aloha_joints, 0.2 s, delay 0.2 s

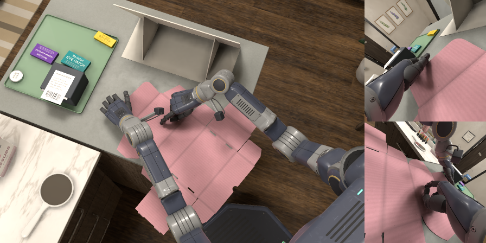R joints 13 38 -24 66 55 -73 -56, 582 -60 882, 8 18 -98, 43 88 20, 0, tips 33 78 94, 29 109 122, 6 40 64, -10 37 58, -22 37 54. L joints -12 45 0 51 -11 -46 14, 722 88 880, 25 0 -97, -97 4 -25, 0, tips 65 -96 80, 23 -80 105, 5 -84 111, -13 -78 106, -32 -69 92. Torso joints 609. Base. Camera 227 223 2096, 26 -22 -94, -64 -77 0
[-0.205, 0.781, -0.006, 0.894, -0.188, -0.799, 0.242, 0.00, 0.065, -0.096, 0.080, 0.023, -0.080, 0.105, 0.005, -0.084, 0.111, -0.013, -0.078, 0.106, -0.032, -0.069, 0.092, 0.229, 0.669, -0.425, 1.156, 0.958, -1.275, -0.980, 0.00, 0.033, 0.078, 0.094, 0.029, 0.109, 0.122, 0.006, 0.040, 0.064, -0.010, 0.037, 0.058, -0.022, 0.037, 0.054, 0.609, 0.000, 0.000, 0.000]

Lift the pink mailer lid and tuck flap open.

[-0.221, 0.711, -0.009, 1.018, -0.195, -0.858, 0.251, 0.00, 0.064, -0.096, 0.079, 0.023, -0.081, 0.105, 0.005, -0.084, 0.111, -0.013, -0.079, 0.105, -0.032, -0.069, 0.092, 0.216, 0.679, -0.446, 1.126, 0.901, -1.269, -0.947, 0.00, 0.033, 0.078, 0.094, 0.023, 0.091, 0.126, 0.006, 0.040, 0.064, -0.010, 0.037, 0.058, -0.022, 0.037, 0.054, 0.608, 0.000, 0.000, 0.000]
